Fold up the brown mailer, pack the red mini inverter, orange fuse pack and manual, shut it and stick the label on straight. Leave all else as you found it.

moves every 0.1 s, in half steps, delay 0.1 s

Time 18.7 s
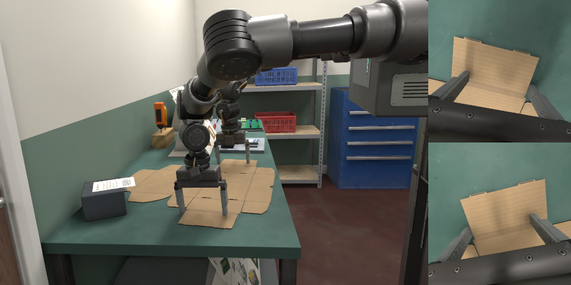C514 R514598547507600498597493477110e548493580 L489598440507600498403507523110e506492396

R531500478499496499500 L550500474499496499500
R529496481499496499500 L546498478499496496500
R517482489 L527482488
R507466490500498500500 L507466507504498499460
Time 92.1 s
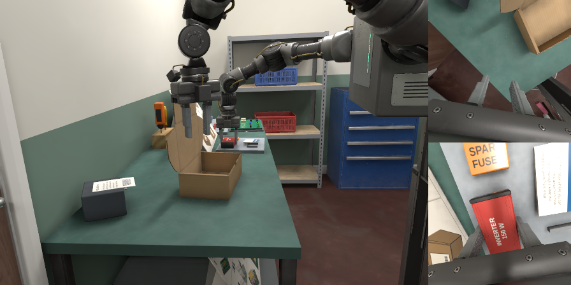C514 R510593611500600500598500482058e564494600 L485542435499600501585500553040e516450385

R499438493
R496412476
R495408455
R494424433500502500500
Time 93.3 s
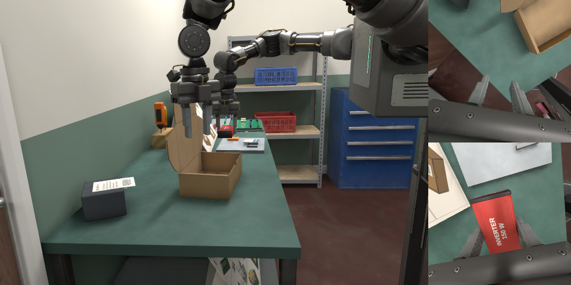C514 R507571563500600500598500480058e556478590 L485542435499600501585500553040e516450385

R487496390
R486500391
R483500391500500500500
R480498391
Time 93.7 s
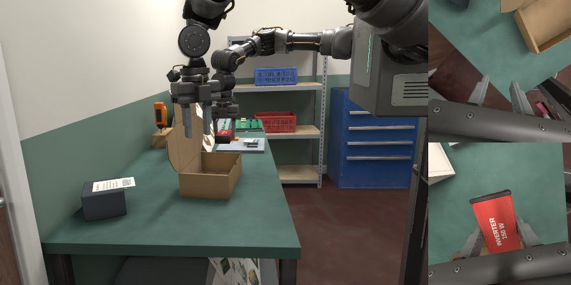C514 R503571540500600500598500479058e547479576 L485542435499600501585500553040e516450385

R480500391500502500500
R479500392e464494403
R477500391e469484396
R477498391e474492396
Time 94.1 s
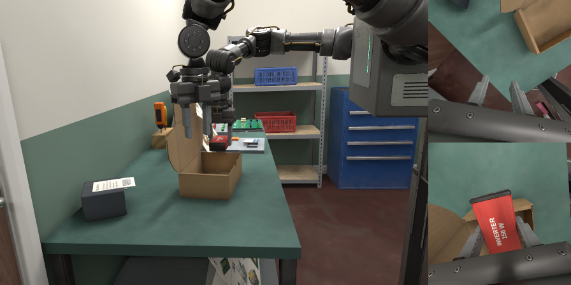C514 R498571514500600500598500478058e539478556 L485542435499600501585500553040e516450385

R480502394500502500500e480508396
R480512399e486516399
R481524412
R487550429
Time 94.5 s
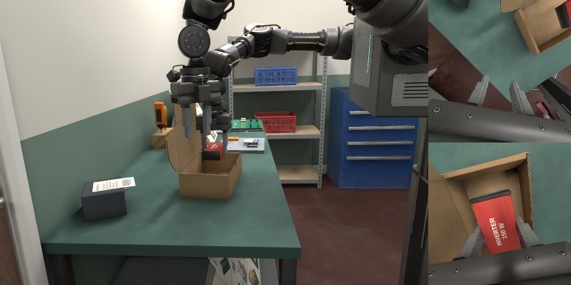C514 R493575494501600500597499477058e535482535 L485542434499600501585500553040e516450385

R492574446499502501500
R495580466
R497574480
R499558493
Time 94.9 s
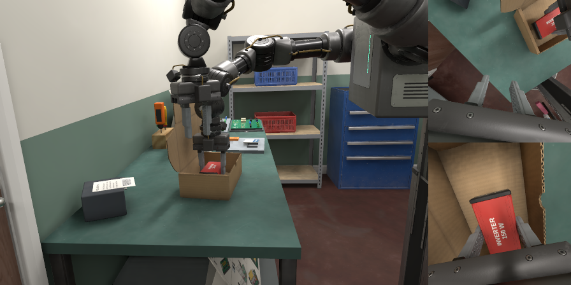C514 R492590487500600499597499476058e536494523 L485542435499600501585500553040e516450385

R501546499
R501524501
R501508501
hold
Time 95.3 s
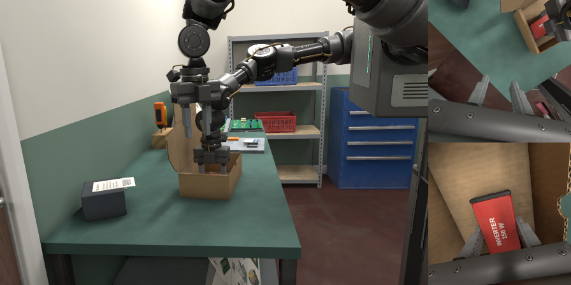C514 R492596487500600499597500477058e536499521 L485542435499600501585500553040e516450385

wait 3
R500498500501500501517
hold
R501498501500500500500
R501500501
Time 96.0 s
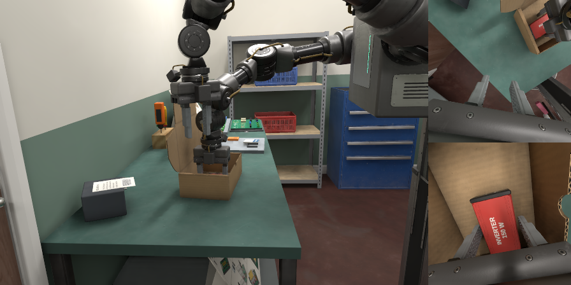C514 R492596487499600500597501477075e536499521 L485542435499600501585500553040e516450385

hold
hold
R501476499
R501430499
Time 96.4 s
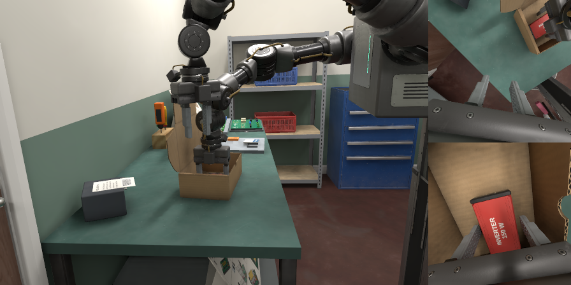C514 R492596487500600500597500477075e536498522 L485542435499600501585500553040e516450385

R500400503500498500500
R501398510500494500500
R505420526500486500500
R508450548500474500500
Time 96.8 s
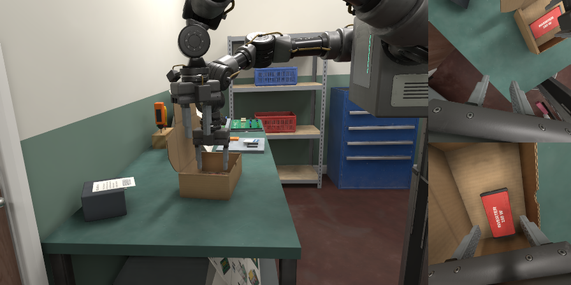C514 R492577488499600500598501480075e535484529 L485542435499600501585500553040e516450385

R512476572500468497491
R517488589500468497500
R520492601500468500500
R523496609500470500500
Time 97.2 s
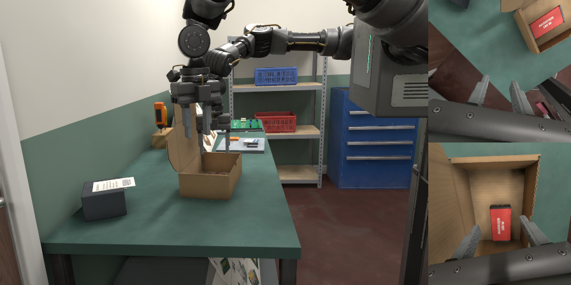C514 R496571507499600500600501505066e537478547 L485542435500600501585500553040e516450385

R524498611500470500500e524474596
R525496612501472499500
R524496611501472499500
R523498612499472499500
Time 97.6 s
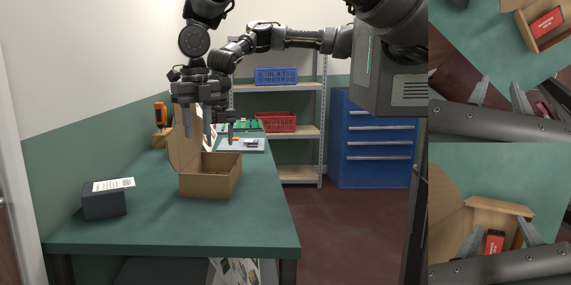C514 R501571527500600500597500523066e543474567 L485542435499600501585500553040e516450384

R521498611499470499500
R523498612500470500500
R520498609500472500500
R518500611501472499500
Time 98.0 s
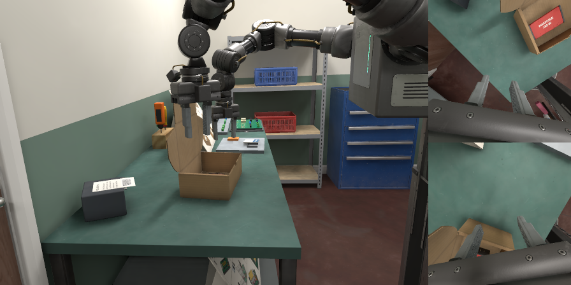C514 R505570551500600499590501544066e552472583 L485542435499600501585500553040e516450385

R516500611501470499500
R514500612500470500500e544508560
R513500613500470500500e546516559
R516504613500470500500e543514550
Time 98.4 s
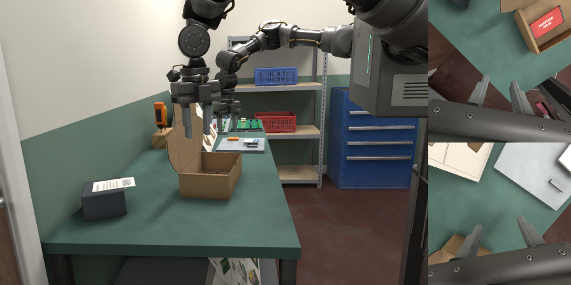C514 R509570577500600499577500564066e561473595 L485542435499600501585500553040e516450384

R514502612501470501500e539518543
R513500610501470501500
R513502610501470499500e527516527
R511502612500468500500e521516521
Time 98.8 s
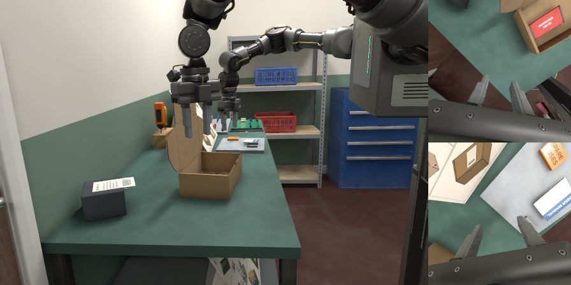C514 R512571601500600499560500580066e568476603 L485542435499600501585500553040e516450385

R513502610500468500500e515518516
R514502615501468501500e508518509
R513510605503468500500e497528503
R512524592501466501500e487542490
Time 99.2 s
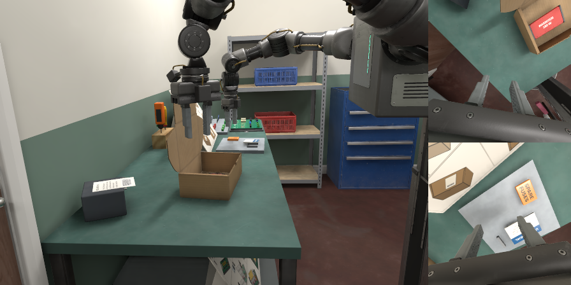C514 R515572625500600499540500592066e570481605 L485542435499600501585500553040e516450385

R509534572500468500500e478550483 Le500496503
R508538551501476499500e478544480
R504530530501484499500e485532484
R500508511501492501500e496514496
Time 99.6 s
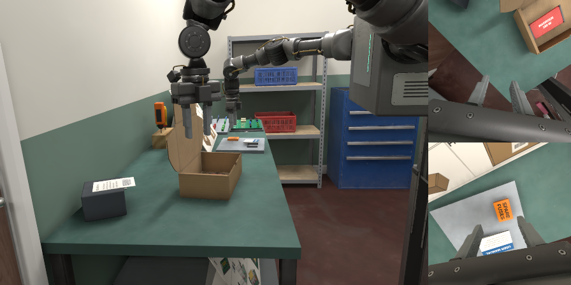C514 R517579637501600499523501597066e566490602 L485542435499600501585500553040e516450385

Re500504503
hold
hold
R497544500
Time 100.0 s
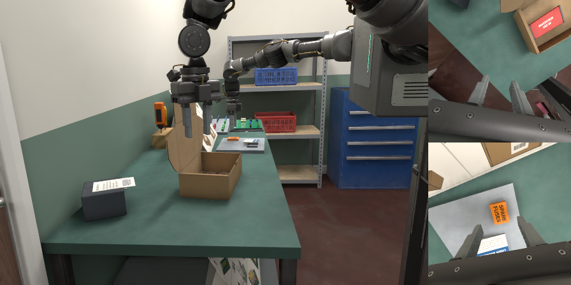C514 R517579637500600500522500598066e566490602 L486542435499600501585500553040e516450385

R496584499
R499582499
R500554500
R500524500
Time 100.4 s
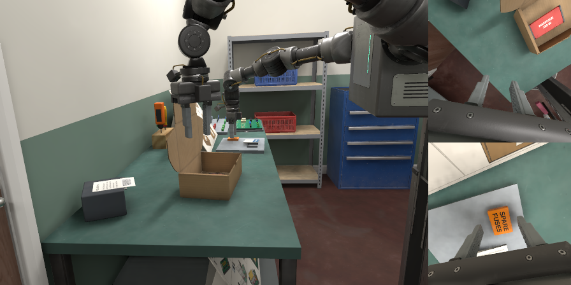C514 R517593637501600499522500598066e562502597 L485542435500600501585500553040e516450385

R500508500
hold
R500500500501500501492
hold
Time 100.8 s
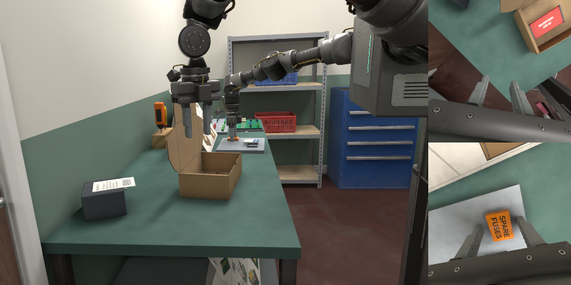C514 R517595637500600500522500598066e562503597 L485542435499600501585500553040e516450385

R500500500500500500500
hold
hold
R500498500500500500492
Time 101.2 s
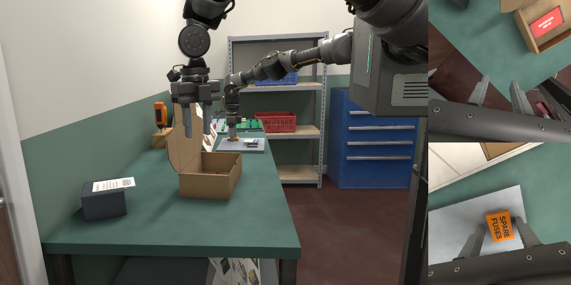C514 R517595636500600500522500598058e562503597 L485542435499600501585500553040e516450385

hold
R501500501500500500492
hold
R500500500500500500492
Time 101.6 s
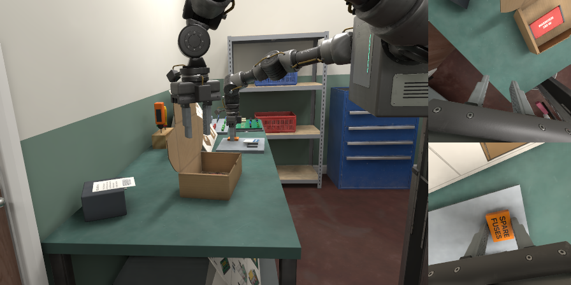C514 R517595637500600500522500598042e562503597 L485542435499600501585500553040e516450385

hold
hold
hold
R501498499500500500492
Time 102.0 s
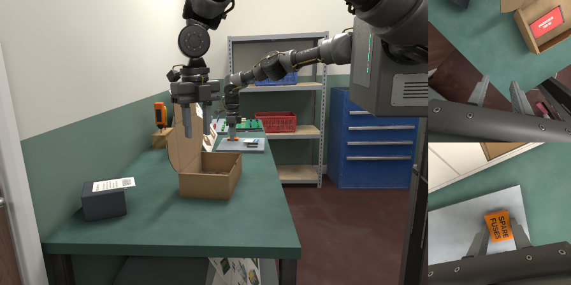C514 R517595637500600500522500598039e562503596 L485542435499600501585500553040e516450385

hold
hold
R500500500
hold
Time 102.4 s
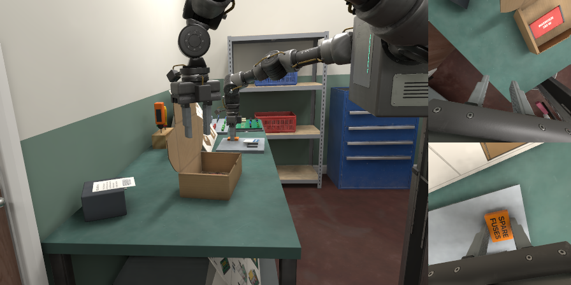C514 R517595637500600500522500598039e562503597 L485542435499600501585500553040e516450385

hold
R500470497500502500500
R500438492500506500500
R498412475500516500500
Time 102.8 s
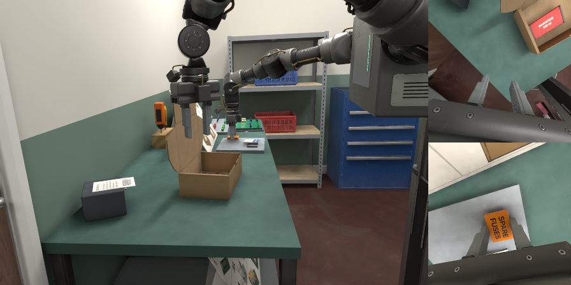C514 R516589636500600500524500597039e564497600 L485542435500600501585500553040e516450385

R496408456500528500500
R494420436499534499500
R493444421499534499500
R489470405499536499500e511472509
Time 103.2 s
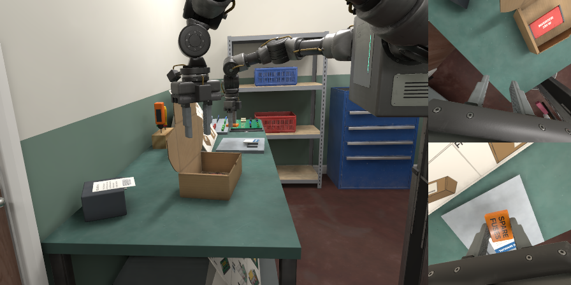C514 R515573624500600500545500590039e571485606 L486542435499600501585500553040e516450385

R486488394499536499500e500480500
R486498388499536499500e489484491
R487500387500536500500e483488486
R486498385500538500500e475484477
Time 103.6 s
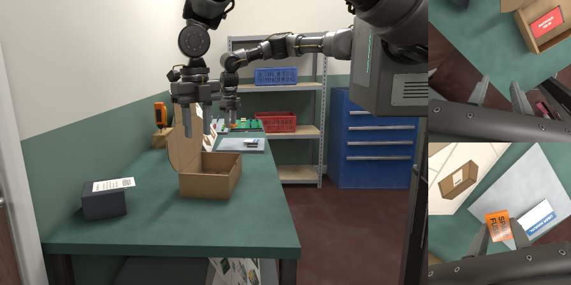C514 R512571601500600501567500575039e569481604 L485542435499600501585500553040e516449385

R487498384500538500500e469488471
R487496387497536500500e467492466
R487498387497536500500e464494463
R489498388499538499500e458492454
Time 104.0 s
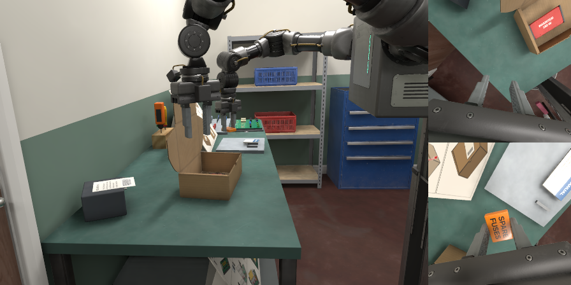C514 R509571577500600500584500554039e562479597 L485542435500600501585500553040e516450385

R487498387500538500500e455492449
R486502385500536500500e454494441
R483498388500536500500e454492436
R482500389500534500500e454500430
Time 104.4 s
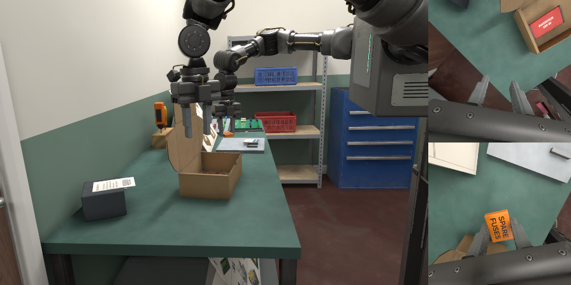C514 R505571550500600500596500527039e552478585 L485542435499600501585500553040e516450385

R480502388500534500500e454512424
R480504388499534499500e457504419
R480504391497534500500e460496410
R482514398499532501500
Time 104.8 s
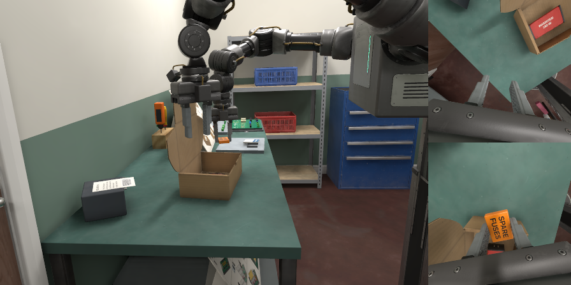C514 R501572527500600500600500502039e542478568 L485542435499600501585500553040e516450385

R484530409501532501500
R490558429500530500500
R491580448499528501500
R495588469499522501500
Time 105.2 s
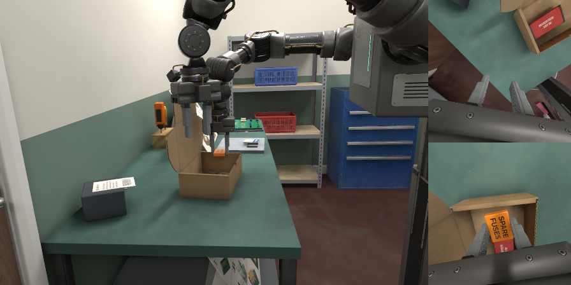C514 R498585513500600500598500481039e537488553 L485542434499600501585500553040e516450385

R496578482500514500500
R499562490
R500548497501502501500
R501526501
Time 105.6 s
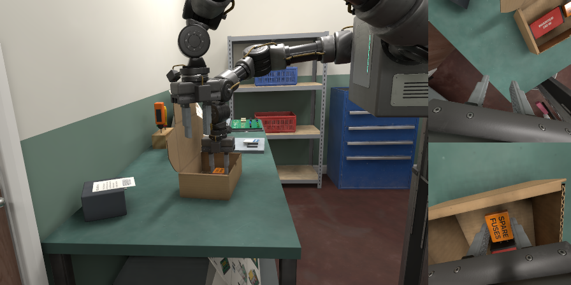C514 R498597511501600500597500477039e537499548 L485542435499600501585500553040e516450385

R501508501
hold
hold
R500500500500500500517
hold
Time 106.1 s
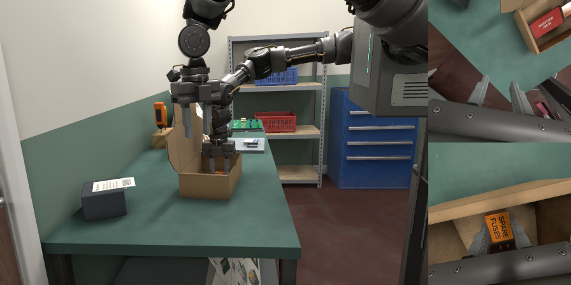C514 R498598511500600500597500476039e537500548 L485542435499600501585500553040e516450385

hold
hold
hold
hold
R500490500
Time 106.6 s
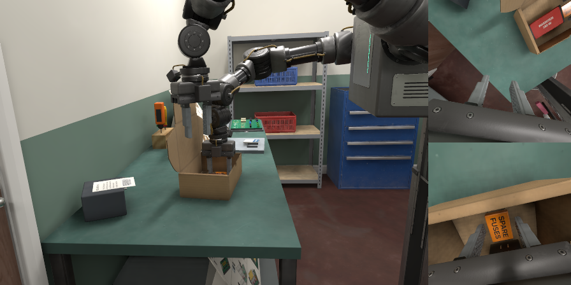C514 R498598511500600500597500476056e537500548 L485542435499600501585500553040e516450385

R500452500e498462510
R501410501e498430518
R503390506
R507396516500500500540e507424530
